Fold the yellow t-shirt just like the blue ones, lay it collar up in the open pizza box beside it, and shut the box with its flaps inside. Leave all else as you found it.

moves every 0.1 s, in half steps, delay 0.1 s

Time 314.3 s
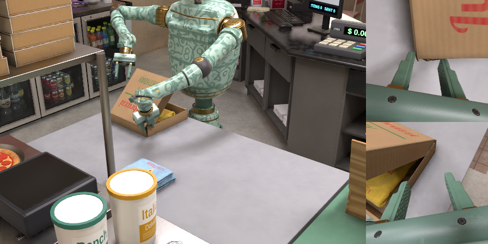C525 R422696795497570429400494499057e405636901 L456729712500588547586476546036e517660719

R516462490513466495504e493474485
R520464489511466495500e489470480
R523466491513468493503
R524468488513468493500
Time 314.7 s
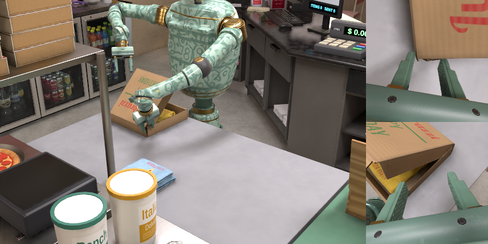C525 R426688793516576437403499474064e404630897 L456729712500588547586476546036e517660719

R528470488513466495504
R535472484513466495500
R541474481511468495500
R546478477511468493500
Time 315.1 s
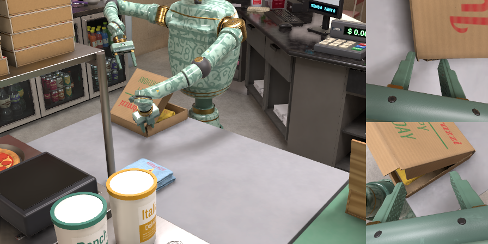C525 R433682790533580450413506451068e401624887 L456729712500588547586476546036e517660719

R550484475513468493500
R554494465513470495500e489474412
R556504459511472495503e493480403
R550512458507478496500e497492413
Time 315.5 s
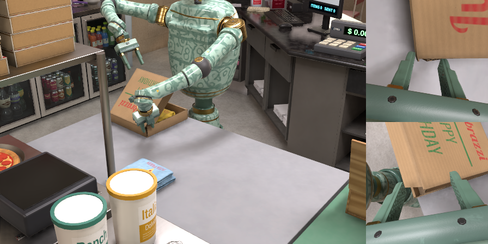C525 R444680783545583467426514434071e398619869 L456729712500588547586476546036e517660719

R539516463503486497500
R525516474502492500500
R515512484
hold
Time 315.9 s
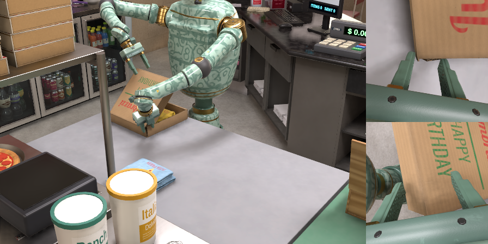C525 R451683777548583473432516429071e398619858 L456729712500588547586476546036e517660719

hold
hold
R500500500
hold
R502504502
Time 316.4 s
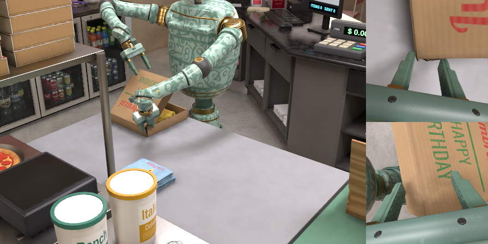C525 R451683777548583472431516429071e398619858 L456729712500588547586476546036e517660719

R506510507497500503497
R509520512495500505500
R514528515494500508497
R516534517492500508500
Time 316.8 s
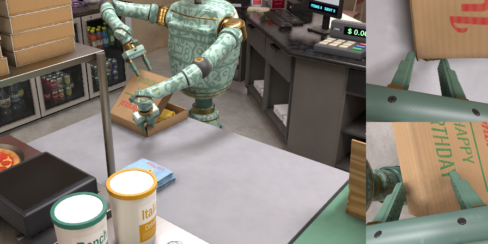C525 R453687779546584469431511429066e398620859 L456729712500588547586476546036e517660719

R516536517490500508500
R519542520492500510497e498504500
R519546520492500510500e499506494
R516542517490498510500
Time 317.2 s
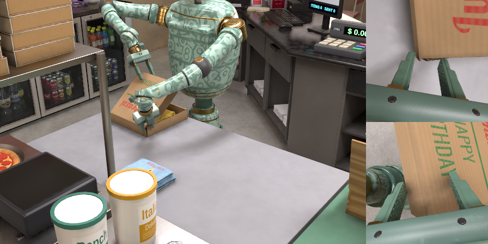C525 R456695783539584462430500428064e398621860 L456729712500588547586476546036e517660719

R516540517489498513500
R514538515487500513500
R513540513487500513500
R510540510487500513500
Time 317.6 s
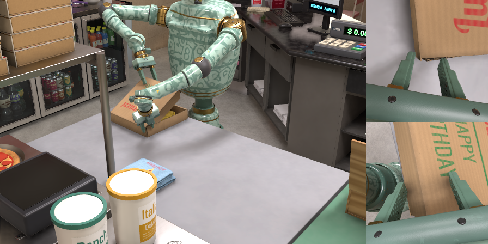C525 R459703786531583454431486429064e397629860 L456729712500588547586476546036e517660719

R508538508487500513500
R508534508488500511500
R506530507490500510500
R503522505494500508500
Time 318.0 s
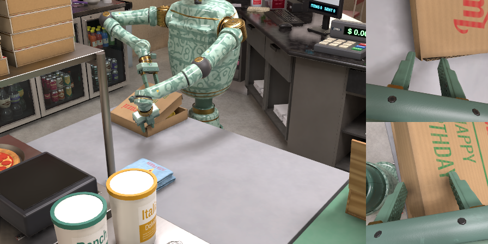C525 R461711788524581447433474431064e397641862 L456729712500588547586476546036e517660719

R500514502495500505500
R500508500
hold
hold
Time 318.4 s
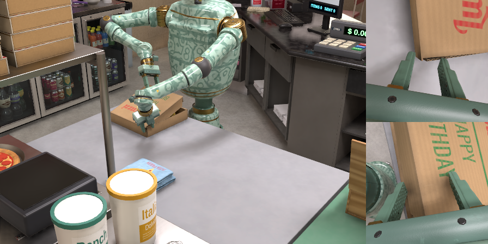C525 R461713788522580445433471431064e397644862 L456729712500588547586476546036e517660719

hold
R500500500
R500502500500498500495
R500504502
R500506502
R500506502
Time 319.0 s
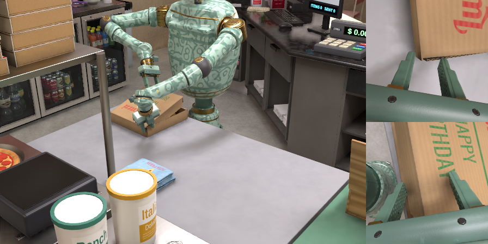C525 R461713788523580445434471431064e397644863 L456729712500588547586476546036e517660719

R500506502498500502500
R500506502498500502495
R501506504
R501506504500500500495
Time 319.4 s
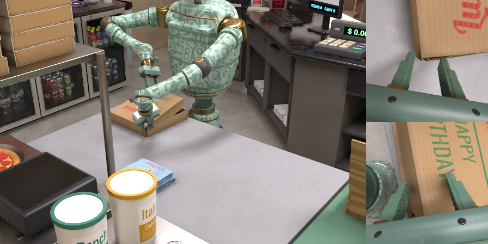C525 R462714789522580444434470431055e397646863 L456729712500588547586476546036e517660719

R500504502
R500502500500498500495
R500502500
R500502500500500500495
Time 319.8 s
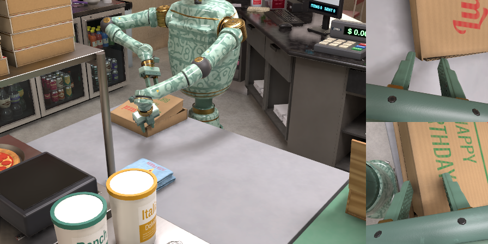C525 R462715789522580444435470430046e397646863 L456729712500588547586476546036e517660719

hold
R500500500500500500495
hold
R500500498
